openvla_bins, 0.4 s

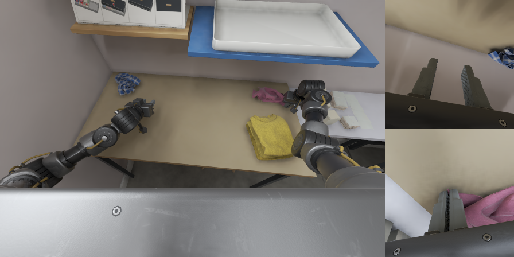R 544 -133 847, 13 21 97, -95 -25 18, 3. L -214 -129 716, 15 -49 86, -99 -7 13, 36. Base. Head 0 60. Camera 1442, 0 -50 -87

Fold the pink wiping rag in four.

125 123 119 138 128 126 12 128 128 128 128 128 128 83 128 128 128 128 128
